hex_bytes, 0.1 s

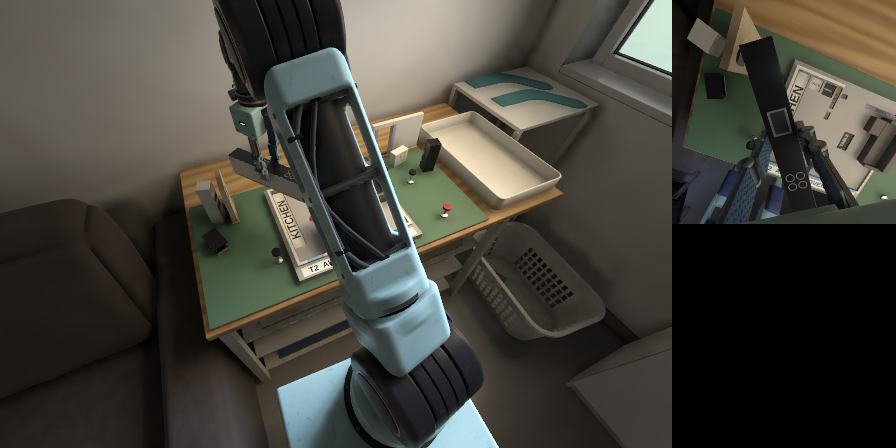R -171 496 586, 1 100 0, 49 0 87, 38. Base. Camera 730, 0 78 63, 100 0 0

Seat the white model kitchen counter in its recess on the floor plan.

7D08268D28058089E3FFF800800800
